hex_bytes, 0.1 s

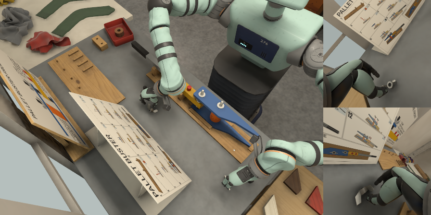R -65 795 467, -1 100 0, -95 -1 31, 17, tips 13 18 104, 13 60 106, 5 36 62. L 221 760 143, 0 100 0, 88 0 47, 18, tips 13 -18 104, 13 -61 105, 5 -37 63. Base. Camera 1669, -1 87 49, 100 1 0

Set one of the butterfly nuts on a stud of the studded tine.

8087FE7FC8007FF7B9C85800800800800800800800800800800800800800800800C75800800800800800800800800800800800800
